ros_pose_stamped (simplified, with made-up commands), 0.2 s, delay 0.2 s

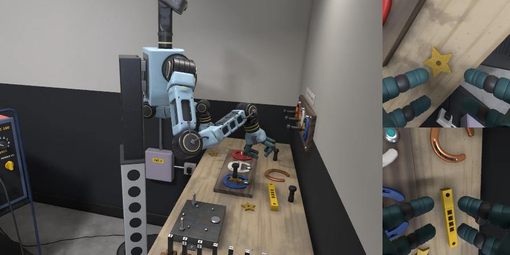R 423 -278 137, 40 -5 -92, 79 -49 37, 23, tips 19 -20 109, 19 19 109, -19 20 109, -19 -20 109. L 310 89 54, 18 -11 -98, -98 -14 -16, 35, tips 19 26 110, 19 -25 110, -19 -25 110, -19 25 110. Base. Camera -154 -1258 609, 24 92 -30, 97 -25 3
right_pose: {position: {x: 0.4228, y: -0.2779, z: 0.1369}, orientation: {x: 0.848, y: 0.489, z: 0.165, w: 0.123}}
right_gripper: {position: 0.0230}
right_thumb: {thumb_x: 0.0186, thumb_y: -0.0197, thumb_z: 0.1087}
right_index: {index_x: 0.0186, index_y: 0.0195, index_z: 0.1086}
right_middle: {middle_x: -0.0186, middle_y: 0.0202, middle_z: 0.1094}
right_ring: {ring_x: -0.0186, ring_y: -0.0200, ring_z: 0.1091}
left_pose: {position: {x: 0.3100, y: 0.0888, z: 0.0539}, orientation: {x: -0.749, y: 0.654, z: -0.104, w: 0.018}}
left_gripper: {position: 0.0347}
left_thumb: {thumb_x: 0.0186, thumb_y: 0.0256, thumb_z: 0.1098}
left_index: {index_x: 0.0186, index_y: -0.0254, index_z: 0.1096}
left_middle: {middle_x: -0.0186, middle_y: -0.0253, middle_z: 0.1101}
left_ring: {ring_x: -0.0186, ring_y: 0.0248, ring_z: 0.1097}
base: {forward: 0.0000, left: 0.0000, turn_left: 0.000}

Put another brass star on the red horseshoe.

right_pose: {position: {x: 0.4231, y: -0.2779, z: 0.1361}, orientation: {x: 0.848, y: 0.489, z: 0.165, w: 0.123}}
right_gripper: {position: 0.0226}
right_thumb: {thumb_x: 0.0186, thumb_y: -0.0198, thumb_z: 0.1086}
right_middle: {middle_x: -0.0186, middle_y: 0.0204, middle_z: 0.1095}
right_ring: {ring_x: -0.0186, ring_y: -0.0197, ring_z: 0.1090}
left_pose: {position: {x: 0.3252, y: 0.0802, z: 0.0048}, orientation: {x: -0.759, y: 0.651, z: -0.008, w: -0.001}}
left_gripper: {position: 0.0344}
left_thumb: {thumb_x: 0.0186, thumb_y: 0.0259, thumb_z: 0.1099}
left_index: {index_x: 0.0186, index_y: -0.0250, index_z: 0.1100}
left_middle: {middle_x: -0.0186, middle_y: -0.0255, middle_z: 0.1102}
left_ring: {ring_x: -0.0186, ring_y: 0.0250, ring_z: 0.1098}
